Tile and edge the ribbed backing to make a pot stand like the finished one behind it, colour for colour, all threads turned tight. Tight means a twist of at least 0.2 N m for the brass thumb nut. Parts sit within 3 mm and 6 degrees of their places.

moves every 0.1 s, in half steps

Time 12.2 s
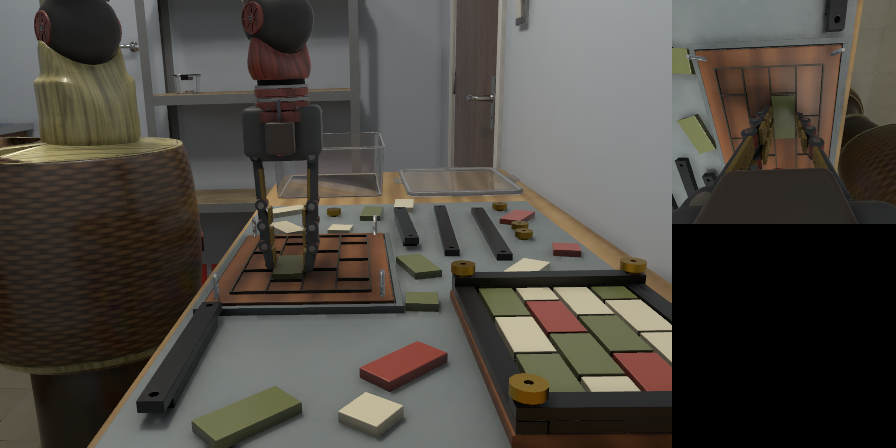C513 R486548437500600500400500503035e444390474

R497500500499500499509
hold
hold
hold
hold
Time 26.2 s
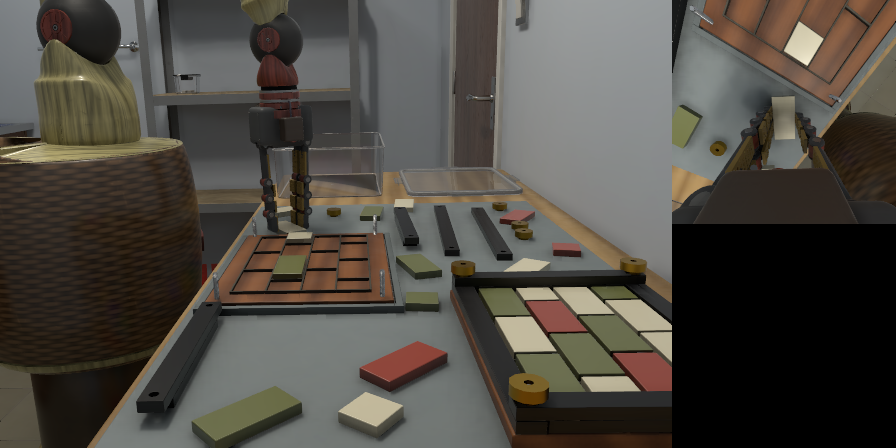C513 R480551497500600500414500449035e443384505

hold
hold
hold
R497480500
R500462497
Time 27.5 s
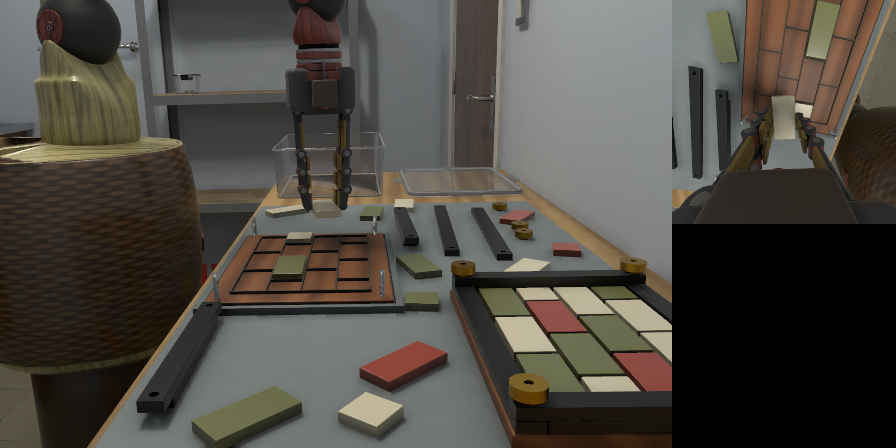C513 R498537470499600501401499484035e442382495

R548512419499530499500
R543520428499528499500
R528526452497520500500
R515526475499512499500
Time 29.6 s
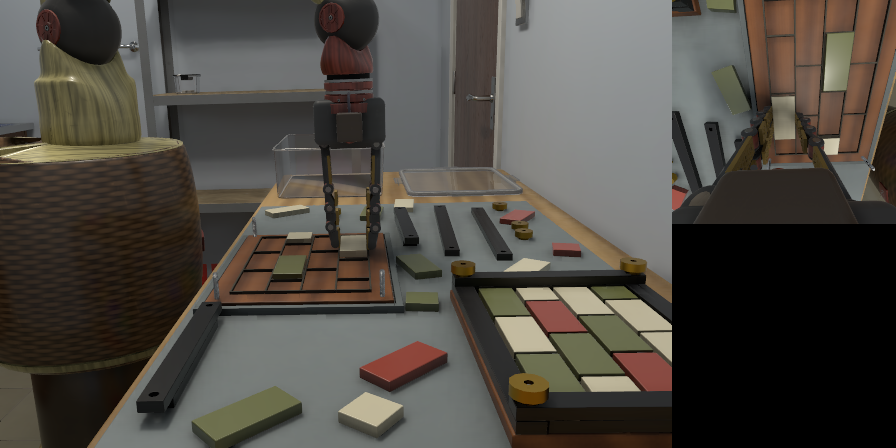C513 R506548456500600500400500503035e454391484

R496504502
hold
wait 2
R499496501500500500510
R499496501500500500509
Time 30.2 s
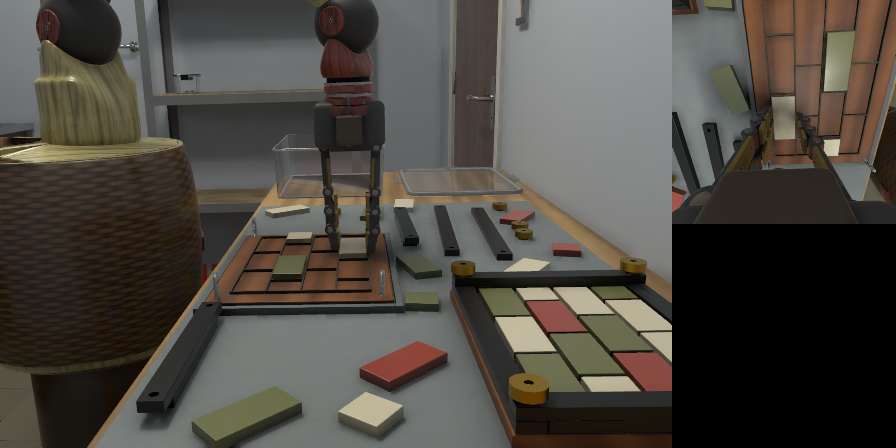C513 R506548456500600500400500503035e454392484

hold
hold
hold
hold
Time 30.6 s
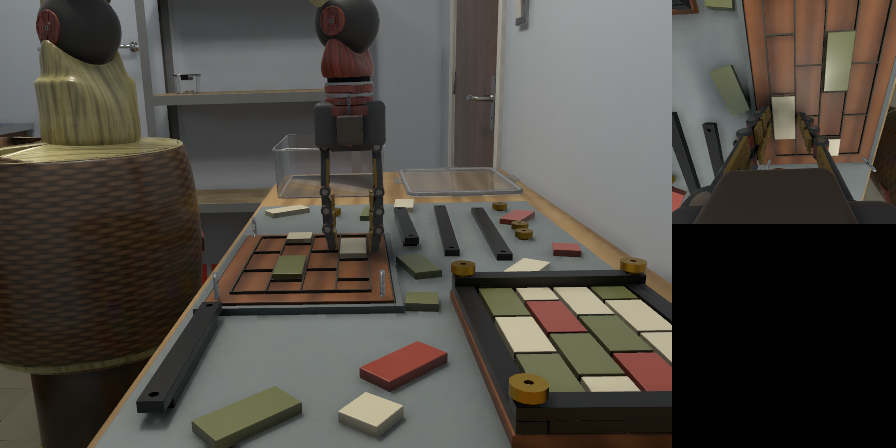C513 R506548456500600500400500503044e454392484

hold
hold
R497478500500500500504
R504458498500504500500
R534448488500514500500
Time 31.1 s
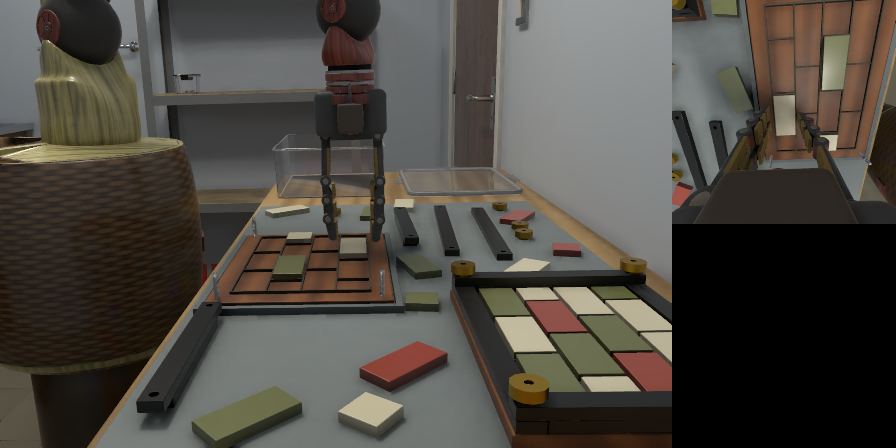C513 R507543456500600500400500505044e452390485

R564454478500524500500
R591466467500530500500
R602478464500534500500
R605488464500534500500
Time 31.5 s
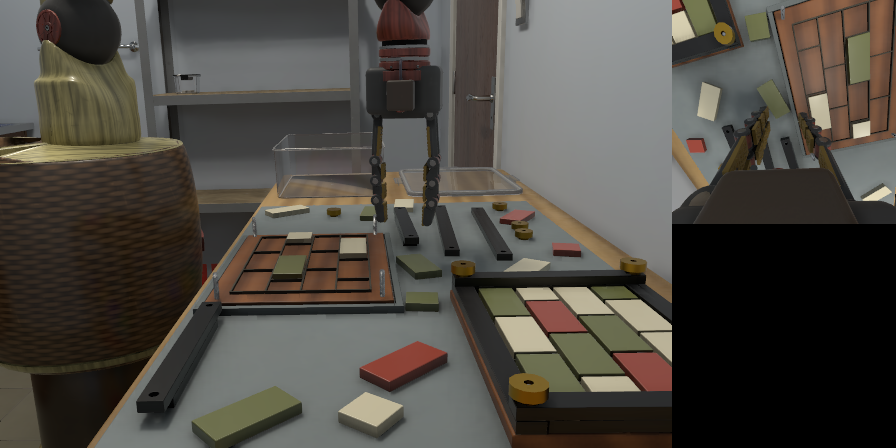C513 R526538449499600500404499527048e459393483

R604494466501534499500
R602498464500534497500
R601504463500534497500
R598512466499532499500
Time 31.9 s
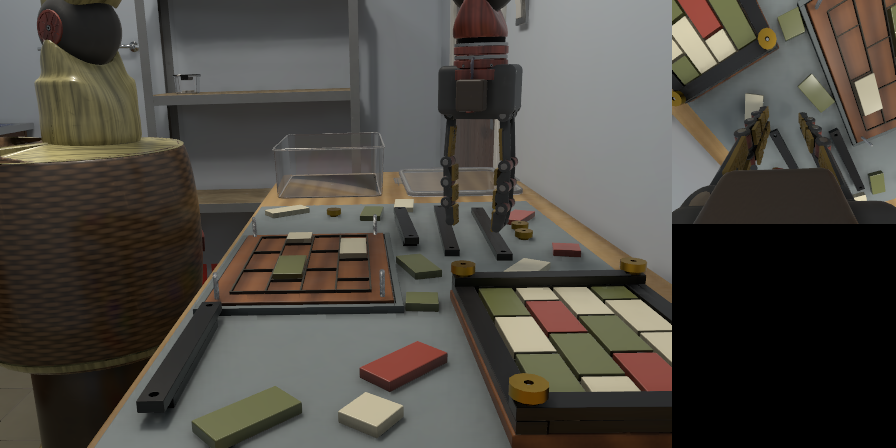C513 R548539442499600501413499549048e471404479

R588520470499530499500
R562526478497524497500
R534528488498516496500
R510520495
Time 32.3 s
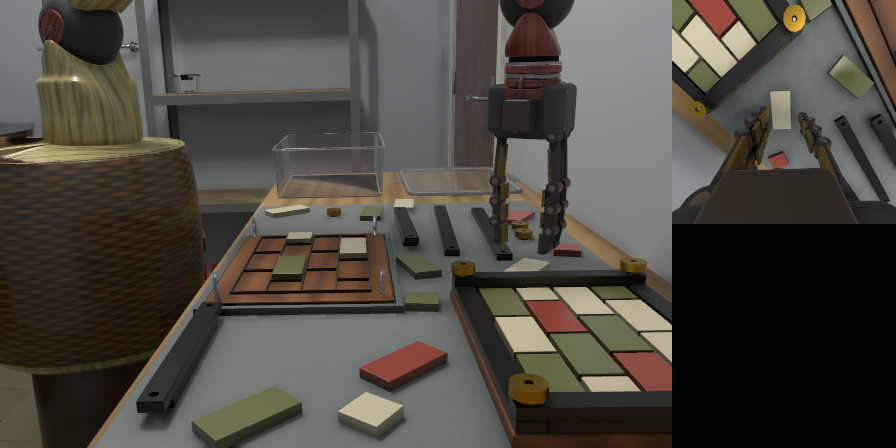C513 R560545437499600500421499561048e480416475

R500508500
R496502502
R497500503
hold
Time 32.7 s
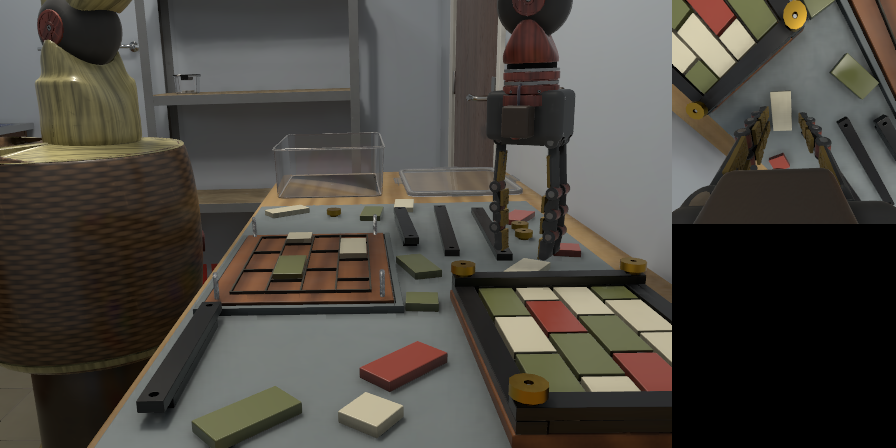C513 R560546437500600500421500561048e481417475

hold
hold
hold
R498504496
R498514493500498500500
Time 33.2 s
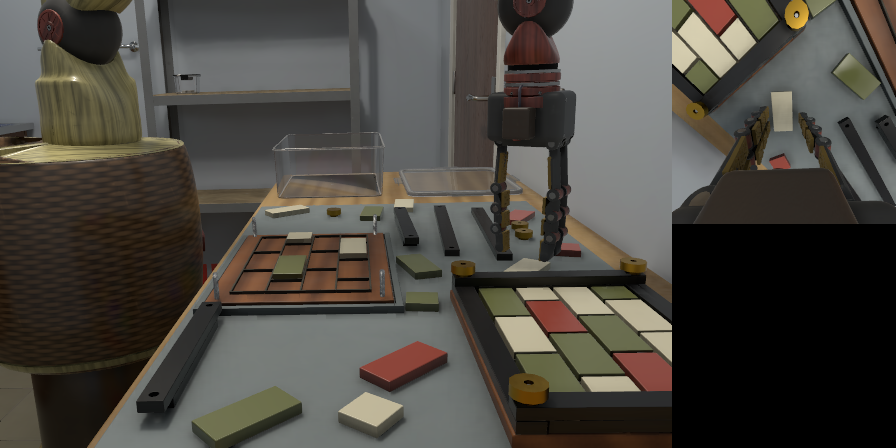C513 R560547437500600500421500561048e481417475

R500520494
R500518497
R497512500
R496506502
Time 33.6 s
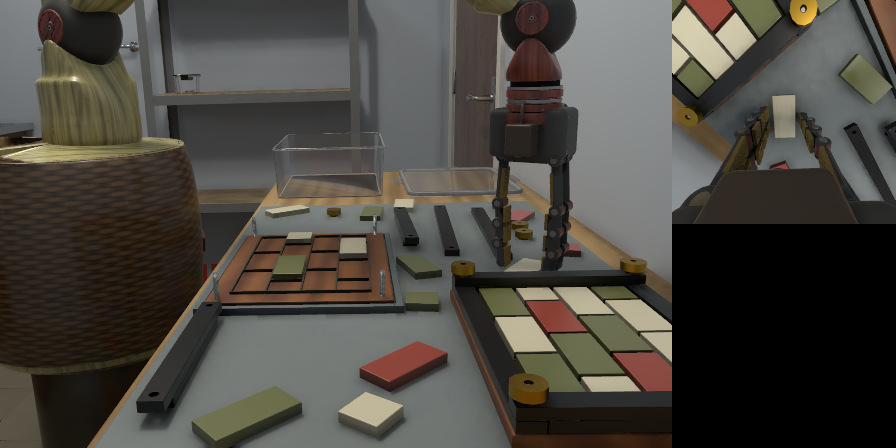C513 R560551436500600500420500561048e482420474

R497500503
hold
hold
R497496500500500500474
hold
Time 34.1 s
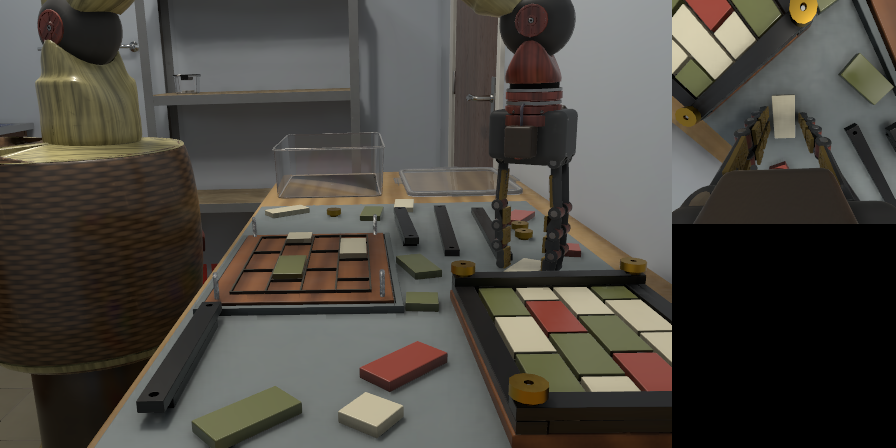C513 R560552436500600500420500561048e483421474

hold
hold
hold
hold
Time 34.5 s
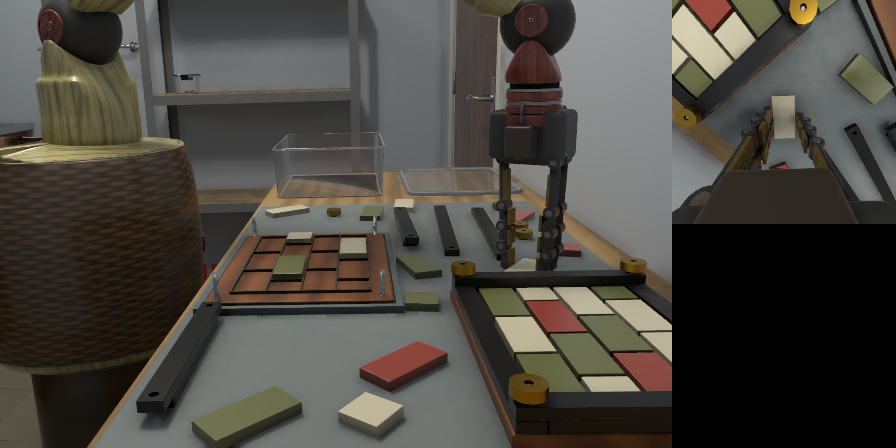C513 R560552436500600500420500561035e483421474

hold
hold
hold
hold
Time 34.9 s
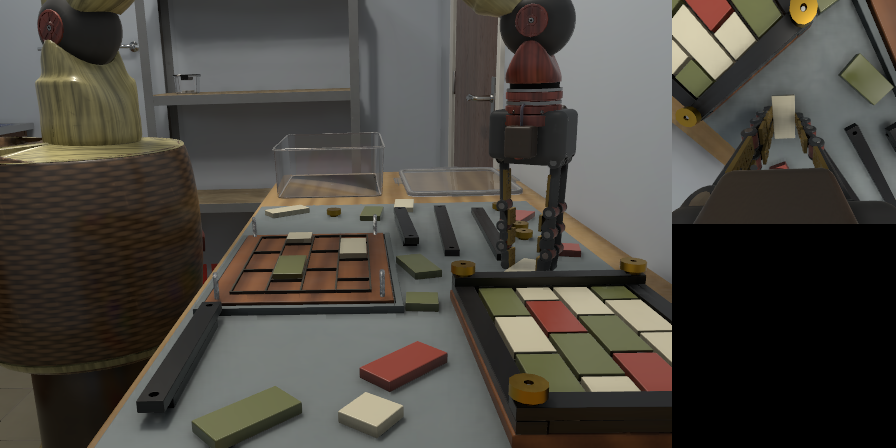C513 R560552436500600500420500561035e483421474

hold
hold
R494478503500498500500
R487458502500494500500
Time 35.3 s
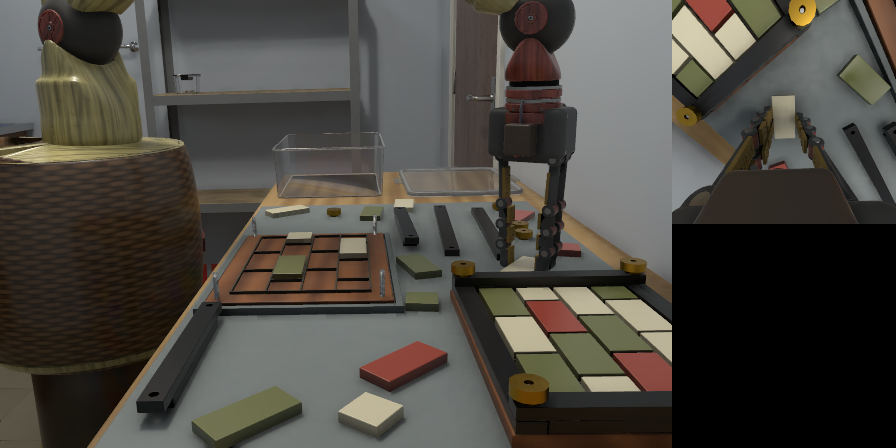C513 R560550436500600500420500560035e482420474

R463440501499484499500
R432440502500476500500
R408448501500470500500
R395462500501468501500
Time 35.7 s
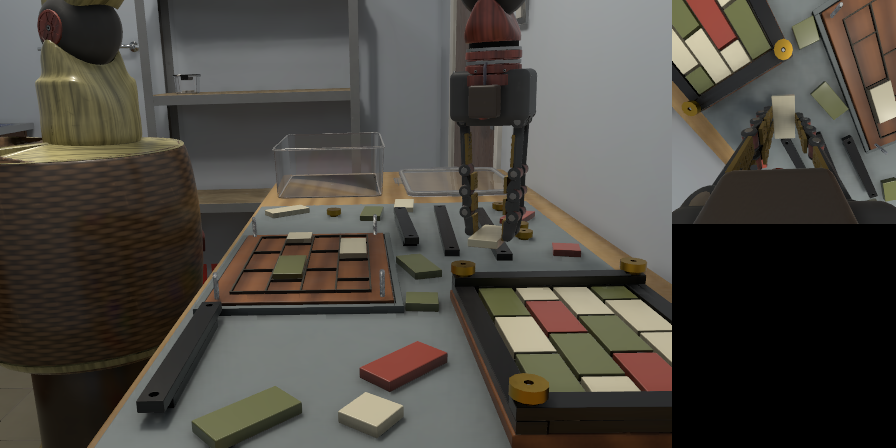C513 R546539436501600500411501545035e473407476

R390478501500466503500
R388488502500466503500
R388496502500468503500
R388502502500468503500
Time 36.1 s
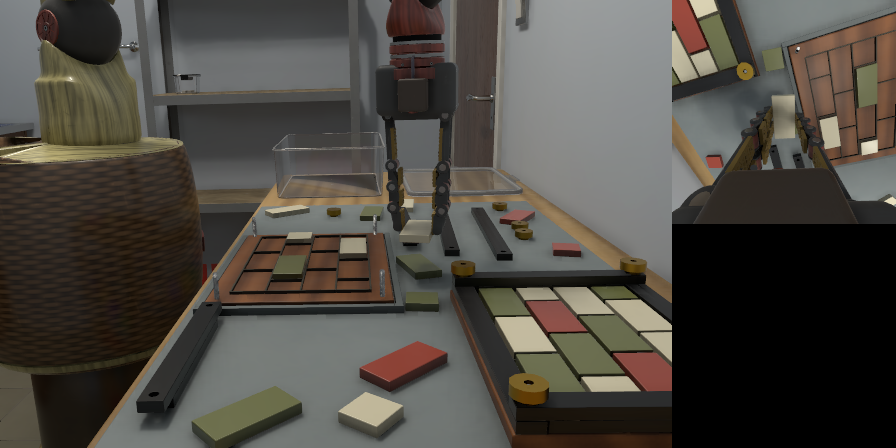C513 R524538436501600500403500523035e460396477

R394510502499468501500
R404518503499470501500
R432526502500478503500
R460526501501486501500
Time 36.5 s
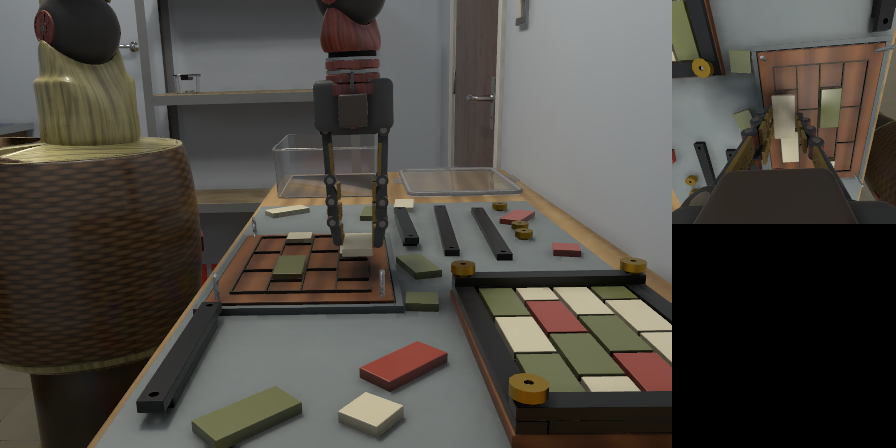C513 R507542437500600500400500504035e452392476

R486520500
R494512500
hold
R497500503
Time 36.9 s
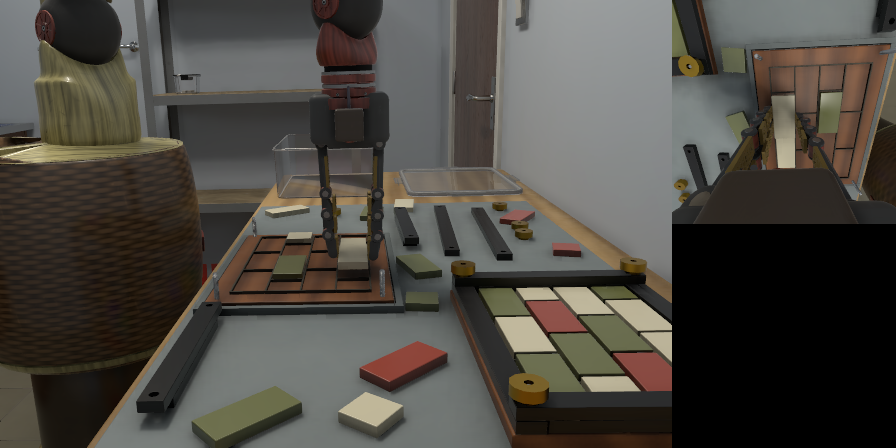C513 R506545436500600501400500503035e452394475

hold
hold
hold
R497504500
R497510500
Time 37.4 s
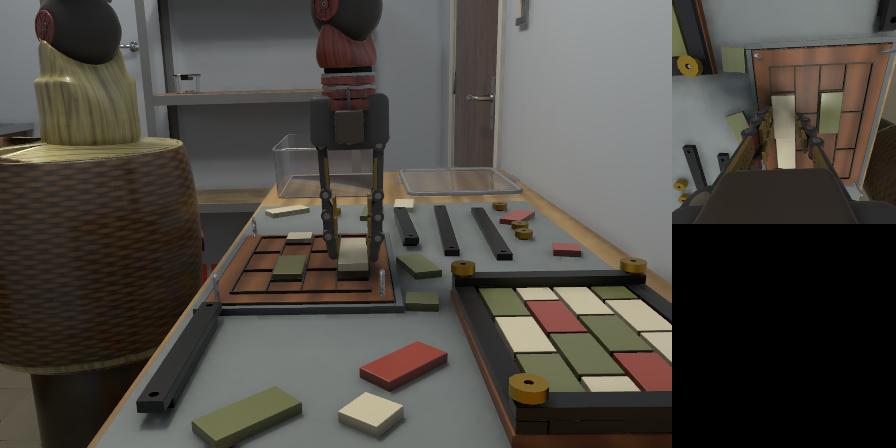C513 R506546436500600501400500503035e453394475

R496510502
R499504501
R497502503
R497502503
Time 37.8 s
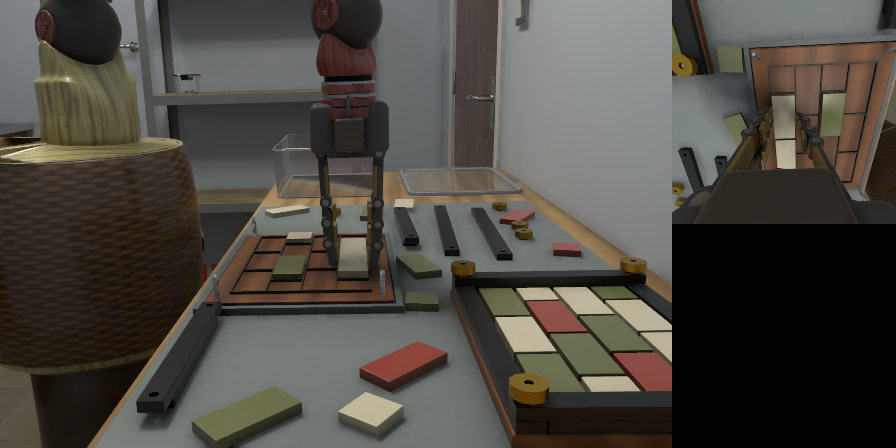C513 R506548437500600501400500503035e454395474

hold
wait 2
R497498500499500499510
R497498500499500499509
hold
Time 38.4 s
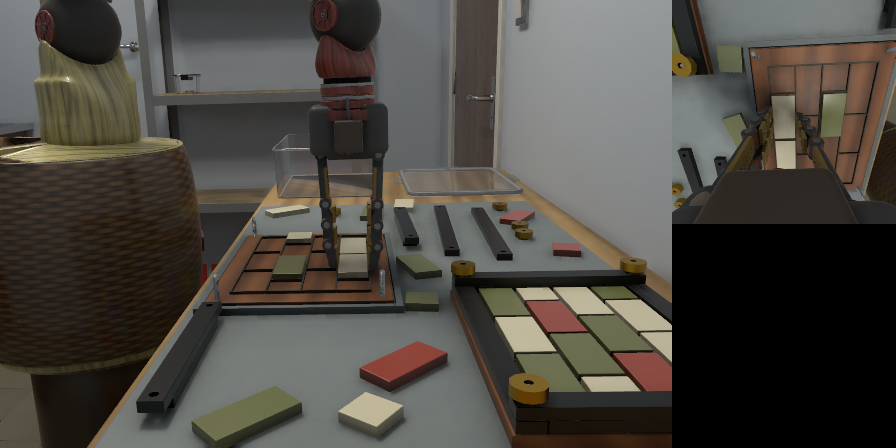C513 R506548437500600500400500503035e454396474

Re514502494
hold
R499496501
hold
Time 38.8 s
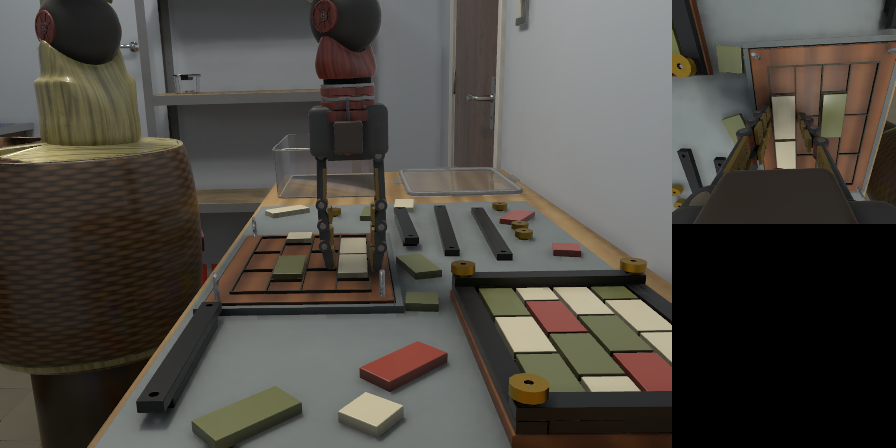C513 R506549436500600500400500503044e454395474

hold
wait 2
R499478501500500500504
R504460504
R533450512500504500500
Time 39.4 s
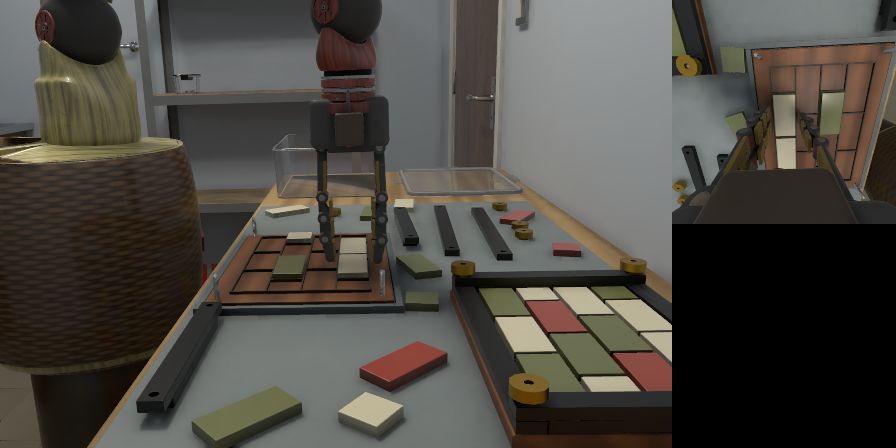C513 R506546436500600500400500503044e453393475

R563456521500506500500
R590468527500508500500
R601478529500510500500
R603486531500510500500
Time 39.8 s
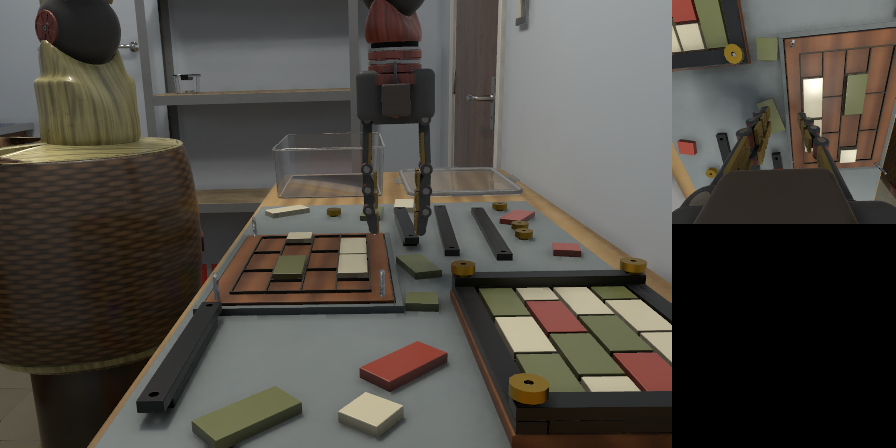C513 R523539441500600500400500509045e459395479

R603488531501510499500
R599492532501510499500
R600494531501510499500
R601498532500510497500
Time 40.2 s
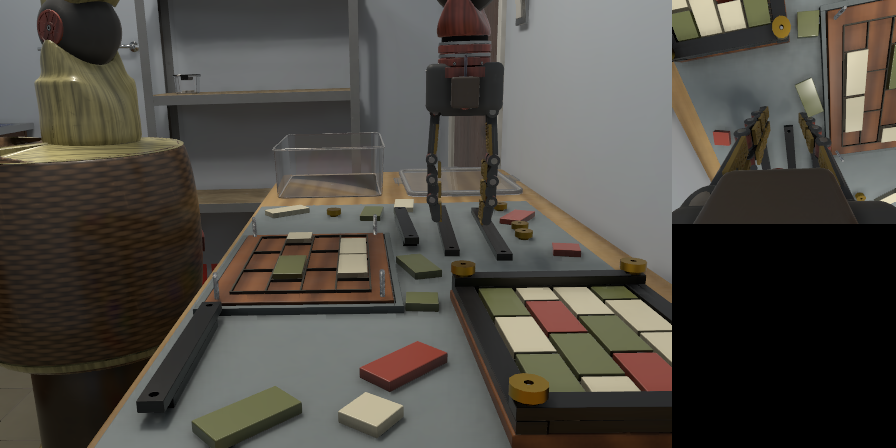C513 R541538447499600500401499515048e470402482

R604500532500510497500
R603504531500510497500
R600506531500510497500
R593512530500508497500
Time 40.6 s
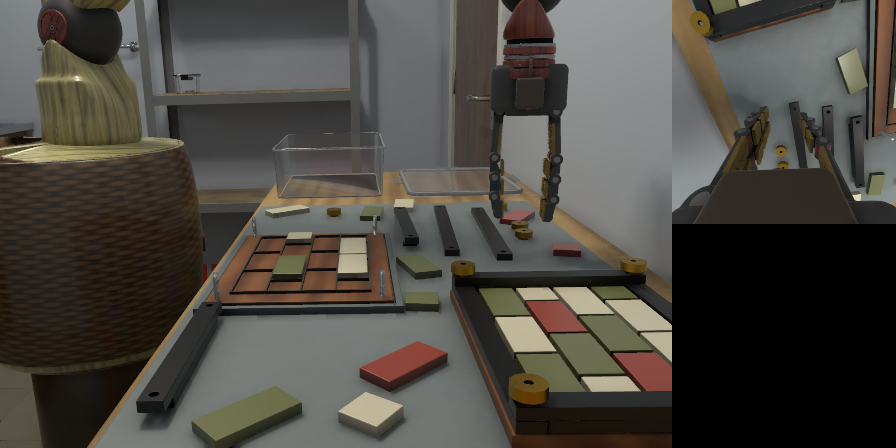C513 R566539454499600500403499523048e482413484

R584518527500508497500
R560524518501506499500
R534526510500504497500
R510518504500502497500
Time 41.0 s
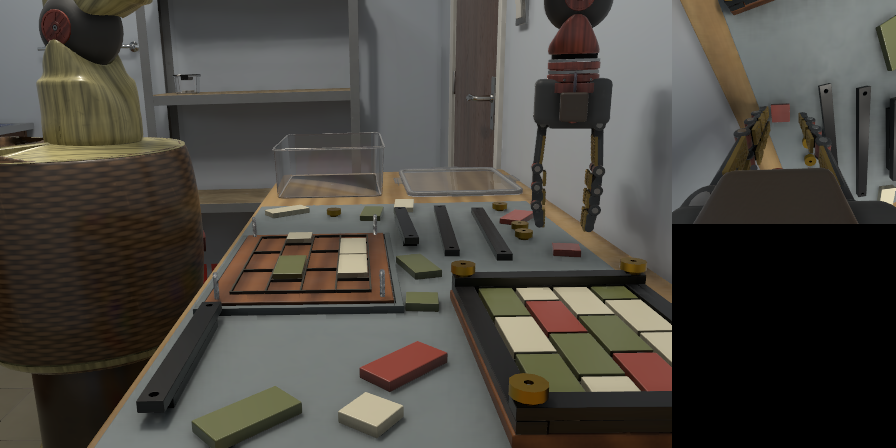C513 R580544458499600500404499527048e491424485

R500508503
R496500502
R496500502
hold
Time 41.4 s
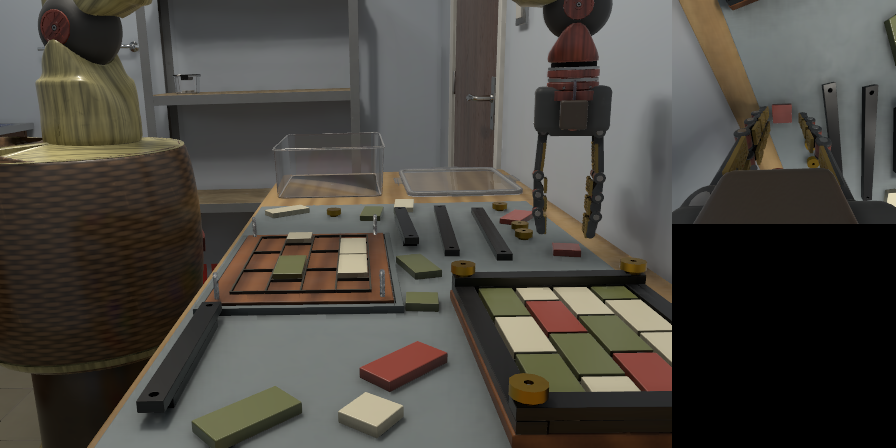C513 R580546458500600500404500527048e491425485

hold
hold
hold
R500504497
R503514497500498500500
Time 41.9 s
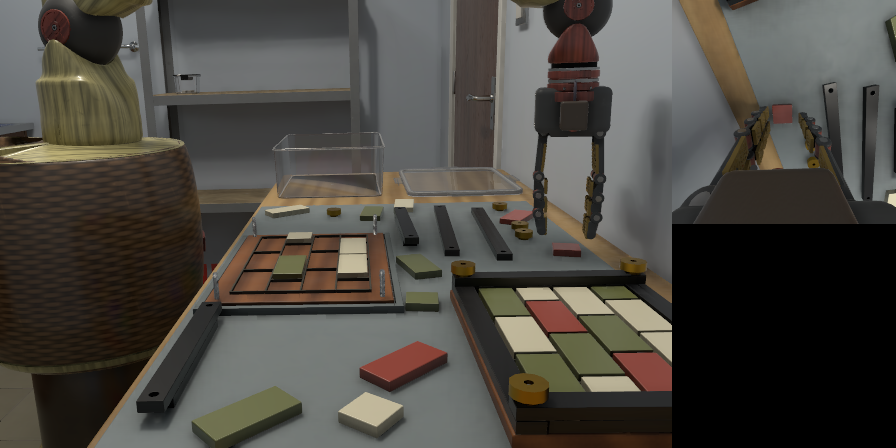C513 R580547458500600500404500527048e491426485

R501520499
R500518500
R497512500
R496506502
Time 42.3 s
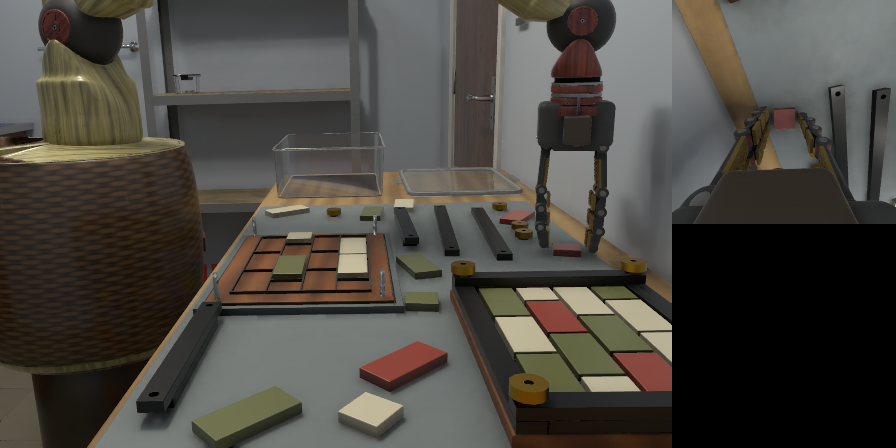C513 R581551457500600500404500527048e493429485

hold
hold
hold
R499496501500500500474
hold
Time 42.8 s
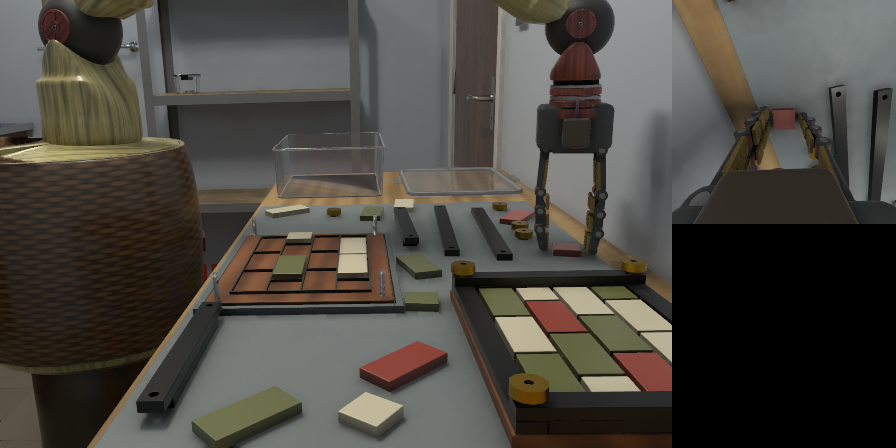C513 R581552457500600500404500527048e493429485

hold
hold
hold
hold
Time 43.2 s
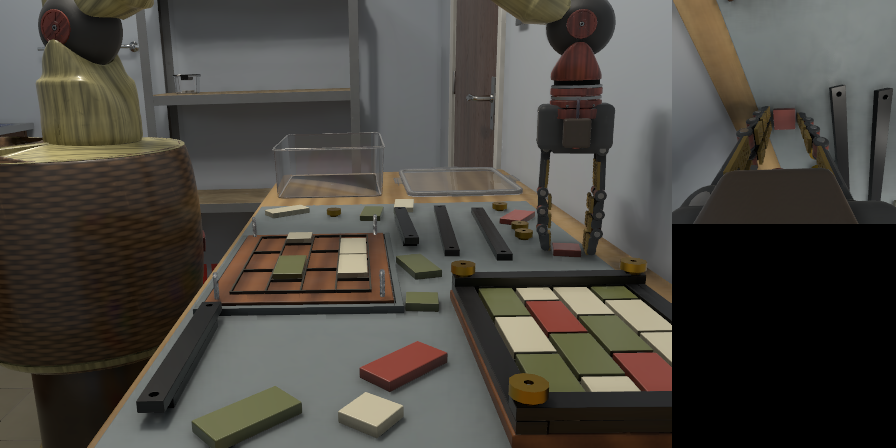C513 R581552457500600500404500527043e493429485

hold
hold
hold
hold
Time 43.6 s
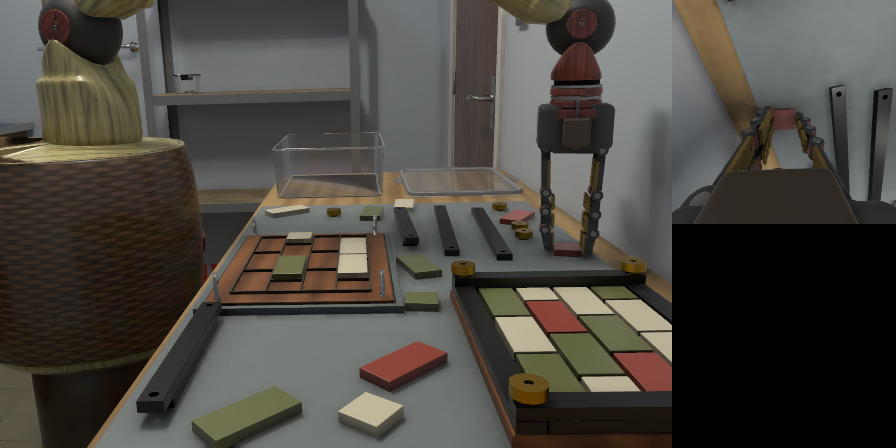C513 R581552457500600500404500527035e493429485

hold
hold
hold
hold
R493476499
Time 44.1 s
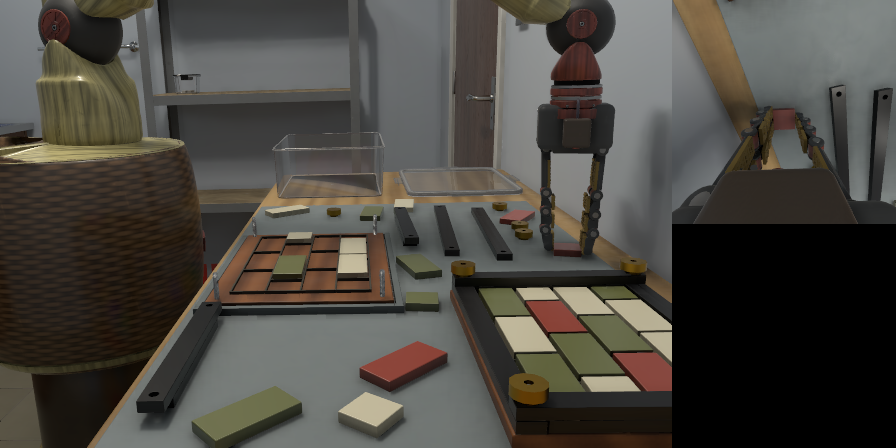C513 R581552457500600500404500527034e493429485

R483458495500498500500
R457442482499496499500
R428446468500492500500
R407454456500492500500
